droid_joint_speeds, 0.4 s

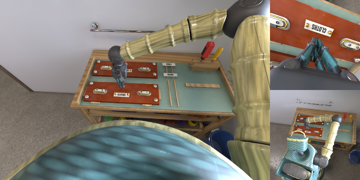R joints 104 5 66 107 -83 -65 -92, 559 207 90, 1 0 -100, -18 98 0, 3. Torso joints 661. Base. Camera 120 16 698, 55 13 -82, 22 -97 0

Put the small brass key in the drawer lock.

[-0.03, -0.01, -0.02, -0.02, 0.00, 0.01, -0.01, 1.00, -0.001, 0.000, 0.000, 0.000]
